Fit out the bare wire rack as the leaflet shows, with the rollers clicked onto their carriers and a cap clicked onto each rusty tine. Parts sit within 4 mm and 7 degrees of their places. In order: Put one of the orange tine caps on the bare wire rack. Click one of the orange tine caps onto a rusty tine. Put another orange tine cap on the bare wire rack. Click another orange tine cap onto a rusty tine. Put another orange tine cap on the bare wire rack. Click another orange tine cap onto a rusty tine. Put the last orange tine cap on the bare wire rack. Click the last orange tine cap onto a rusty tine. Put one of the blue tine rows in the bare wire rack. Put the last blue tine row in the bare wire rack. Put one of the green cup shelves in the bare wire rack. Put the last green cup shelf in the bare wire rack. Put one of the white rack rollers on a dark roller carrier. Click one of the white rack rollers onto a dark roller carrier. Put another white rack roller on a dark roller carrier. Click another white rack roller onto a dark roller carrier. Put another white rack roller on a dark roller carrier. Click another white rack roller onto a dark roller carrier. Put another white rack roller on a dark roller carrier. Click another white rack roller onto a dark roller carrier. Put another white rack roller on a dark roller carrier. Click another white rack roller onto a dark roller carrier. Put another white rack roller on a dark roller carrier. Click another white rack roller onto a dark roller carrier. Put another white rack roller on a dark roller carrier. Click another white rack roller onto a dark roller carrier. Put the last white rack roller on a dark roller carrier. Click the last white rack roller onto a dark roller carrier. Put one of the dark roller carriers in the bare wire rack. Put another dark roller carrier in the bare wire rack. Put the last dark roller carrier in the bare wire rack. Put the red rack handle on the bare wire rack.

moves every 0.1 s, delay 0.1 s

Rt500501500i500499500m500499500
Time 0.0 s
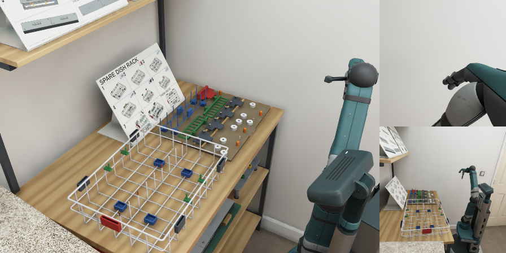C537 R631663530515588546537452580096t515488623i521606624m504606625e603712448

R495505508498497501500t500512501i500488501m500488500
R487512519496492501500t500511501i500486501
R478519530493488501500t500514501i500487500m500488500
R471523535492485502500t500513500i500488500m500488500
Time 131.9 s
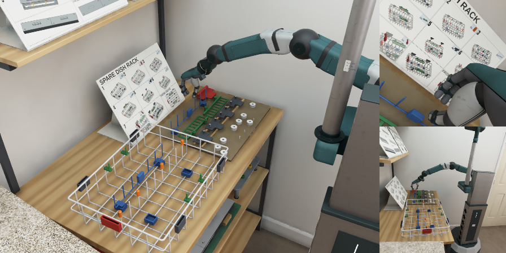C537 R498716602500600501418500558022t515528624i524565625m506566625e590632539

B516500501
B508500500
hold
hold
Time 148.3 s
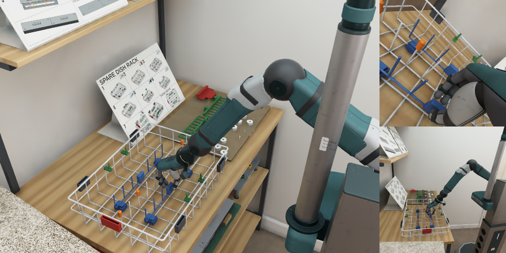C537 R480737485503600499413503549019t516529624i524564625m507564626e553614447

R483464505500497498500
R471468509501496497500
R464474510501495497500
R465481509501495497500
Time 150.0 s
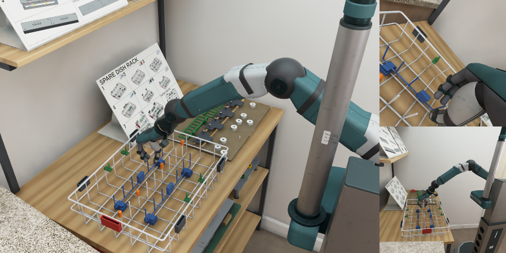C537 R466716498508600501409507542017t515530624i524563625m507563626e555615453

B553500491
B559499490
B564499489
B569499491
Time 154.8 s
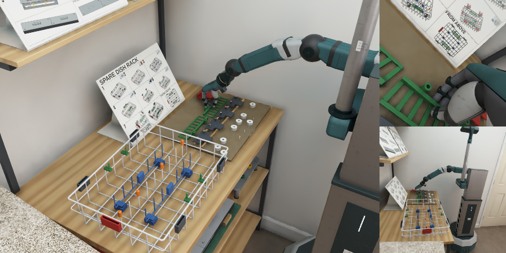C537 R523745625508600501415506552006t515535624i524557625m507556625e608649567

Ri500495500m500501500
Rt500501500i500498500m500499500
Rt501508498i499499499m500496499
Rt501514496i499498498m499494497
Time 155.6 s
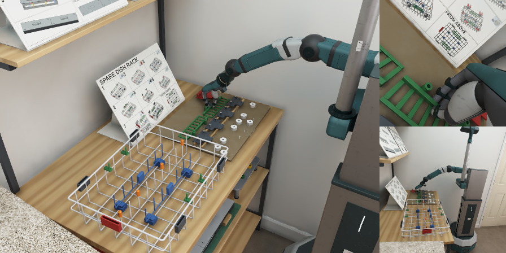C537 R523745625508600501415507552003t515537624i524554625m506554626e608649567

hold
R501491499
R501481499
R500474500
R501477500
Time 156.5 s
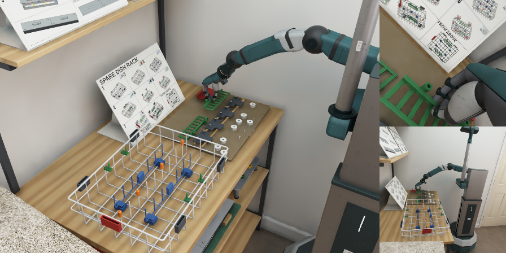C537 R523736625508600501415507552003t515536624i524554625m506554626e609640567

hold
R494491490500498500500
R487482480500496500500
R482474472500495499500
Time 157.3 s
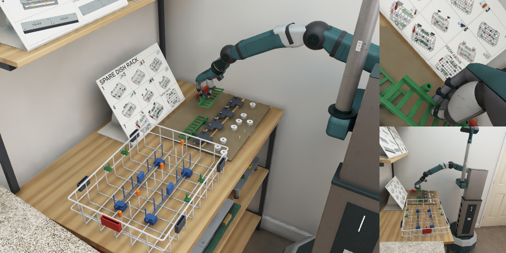C537 R515724612509600502410508544003t515536624i524554625m506554626e607633560

R488481477500496499500
R493489487500497499500
hold
hold
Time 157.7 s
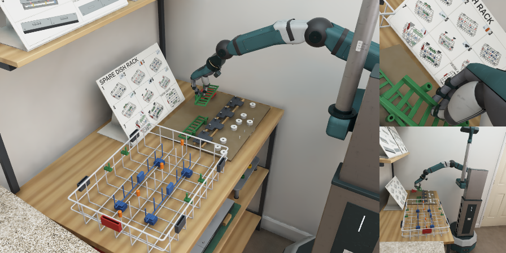C537 R510716603510599502408508539003t515536624i524554625m506554626e606629556

hold
B498500500
B493500499
B486500497
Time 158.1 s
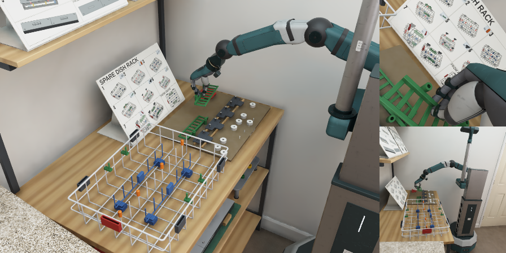C537 R510716602510599502408508538003t515536624i524554625m506554626e605629555

B478500496
B469500495
B462500494
B455500492
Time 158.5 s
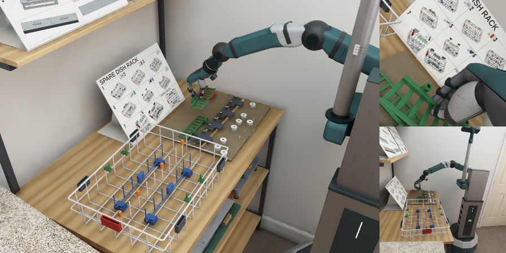C537 R505716596510599502408508539003t515536624i524554625m506554626e601629549

B449500491
B443501490
B438501489
B433501489
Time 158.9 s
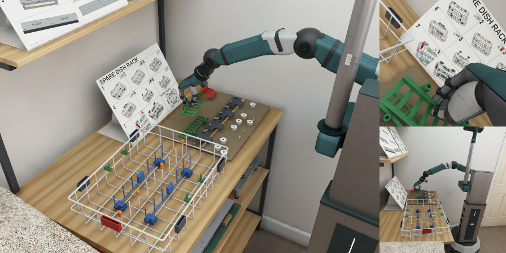C537 R498716584510599502409508541003t515536624i524554625m506554626e592629533

B429501490
B427501489
B425501489
B424501488
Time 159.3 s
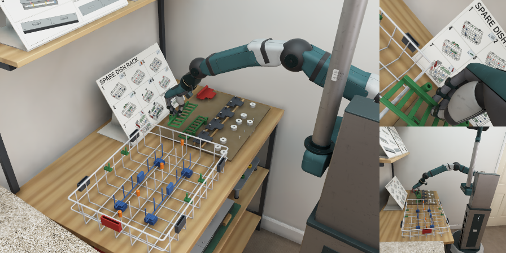C537 R483716563510599502411508544003t515536624i524554625m506554626e577629512

B424501488
B425501488
B427501488
B429501488
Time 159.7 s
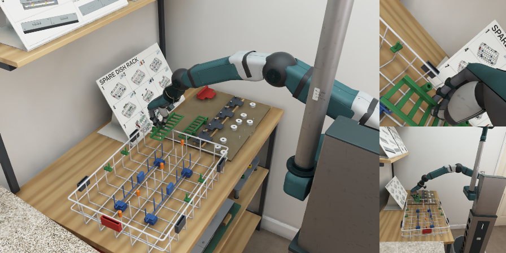C537 R468716543510599501412508548003t515536624i524554625m506554626e561629489

B432501489
B436501490
B441500491
B447500493
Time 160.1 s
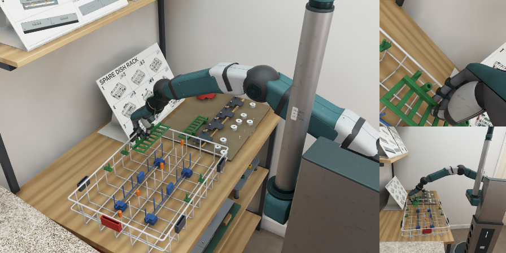C537 R455716527510599501414508550003t515536624i524554625m506554626e545629469

B453500492
B460500492
B466500494
B474500496
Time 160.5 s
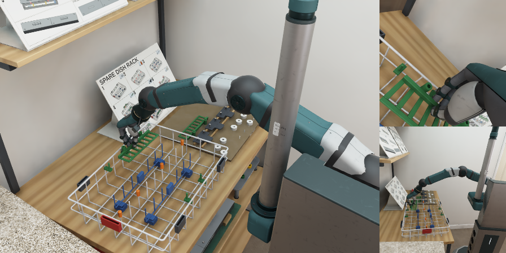C537 R445716515510599501415508552003t515536624i524554625m506554626e533629455

B482500497
B491500498
hold
hold
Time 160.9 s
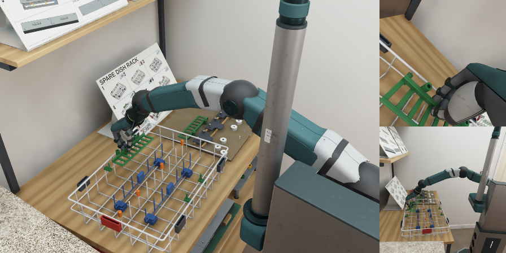C537 R442716511510599501415508553003t515536624i524554625m506554626e528629449

hold
hold
R488498492500498500500t500512495i498494497m500493496
R477497486500496500500
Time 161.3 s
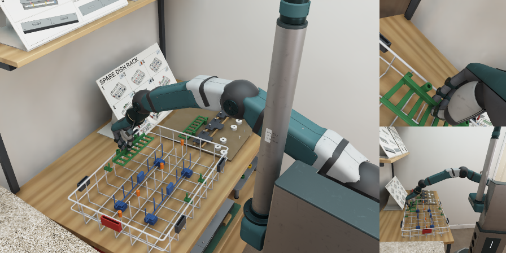C537 R442716512510599501415508553003t515536624i524554625m506554626e529629449

R476505486501496500500
R484513490501497500500
R493512495
hold
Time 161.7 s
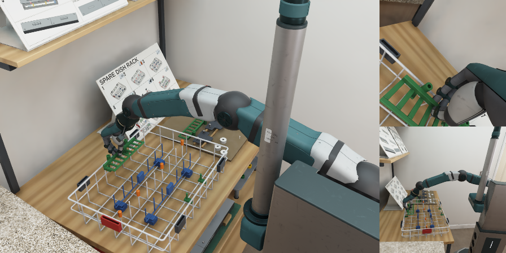C537 R434719507511599502413508548003t515536624i523554625m507554625e525636448

hold
hold
R500501500500500500500
R499502500
hold
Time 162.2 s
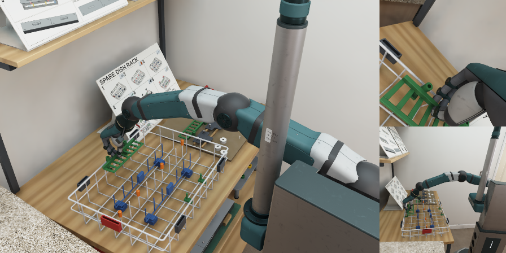C537 R433720507510599502413508548003t515536624i523554625m507554625e524637447

hold
hold
R501502500
R501504500
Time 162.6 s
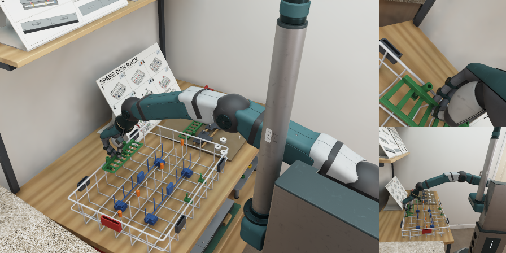C537 R433720507510599502413508548003t515536624i523554625m507554625e524638447

R501505500
R501504500
hold
hold
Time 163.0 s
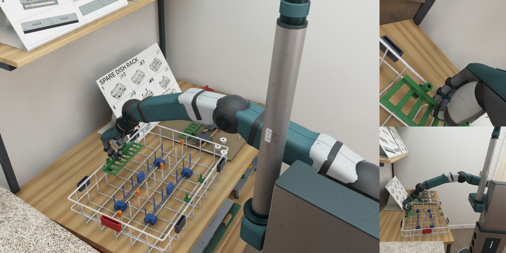C537 R433722507510599502413508548003t515536624i523554625m507554625e524639448

hold
R500502500
R500504500
R500506500
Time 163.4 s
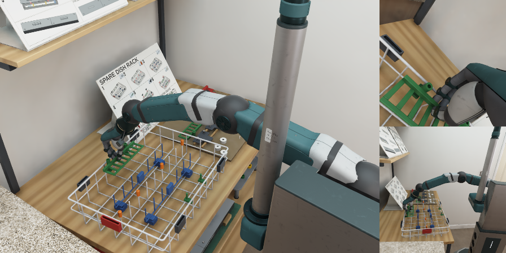C537 R433723507510599502413508548003t515536624i523554625m507554625e524639448

R500505500500500499500
R501503500
hold
R500500500500500500500
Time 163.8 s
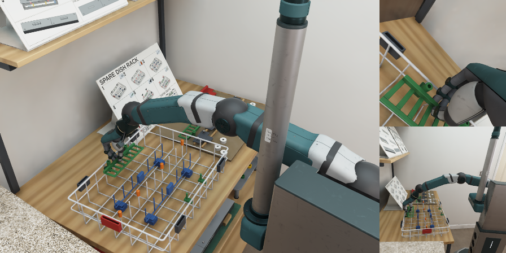C537 R433725507511599501413509548003t515536624i523554625m507554625e524641448

hold
hold
Rt500510498i499496499m499495498
Rt500503499i500499499m500498499
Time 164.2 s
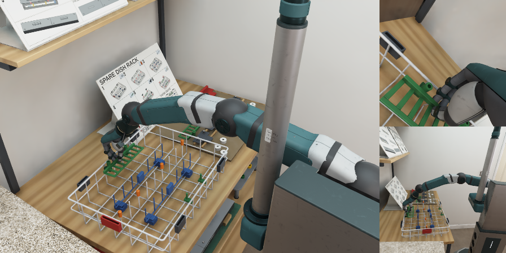C537 R433725507511599501413509548003t515536624i523554625m507554625e524642448

Rt500499500i500501500m500501500
Rt500497500i500503500m500503500
Rt500496500i500504500m500504500
hold
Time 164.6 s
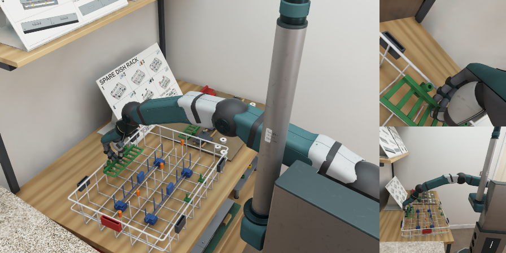C537 R433725507511599501413509548008t514533624i523556625m507556625e524642448

Rt500499500i500504500m500505500
Ri500503501
Rt501500500i500503501
hold
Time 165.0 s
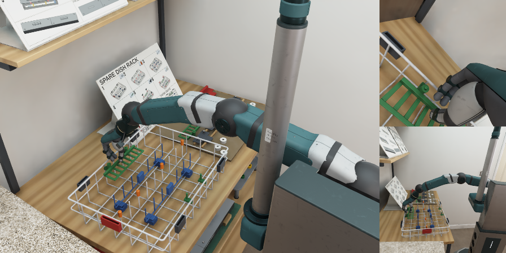C537 R433725507511599501413509548015t514532624i523561625m507562625e524642448

hold
R502486501500501500500t500499500i500502500m500501500
R506473504498504500500
R519474514494512500500t500499500m500501500
R533486524490520500500
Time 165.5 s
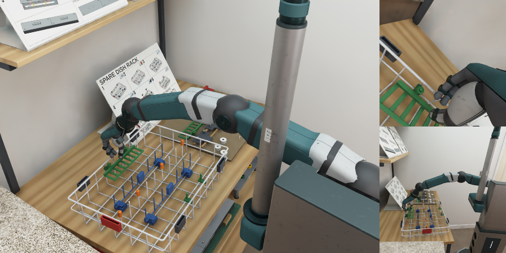C537 R434721507511599501413509549016t515531624i523563625m507562625e525638448

R542495530488525500500
R544499530487527500500
R545500528487527500500
R545501527488527499500
